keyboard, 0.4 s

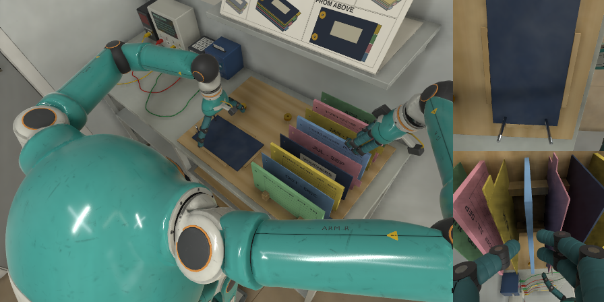R 231 619 439, -35 87 35, -70 0 -71, 18, tips 0 -18 145, 12 17 146, -12 17 146. L -130 704 599, 0 100 0, -69 0 -72, 126, tips 0 92 135, 12 -91 136, -12 -91 136. Base. Camera 786, -13 81 58, 99 16 0

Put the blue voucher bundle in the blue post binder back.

R> a14 f25 w13 x4 thumb 0 -2 2 index 0 2 2 middle 0 2 2
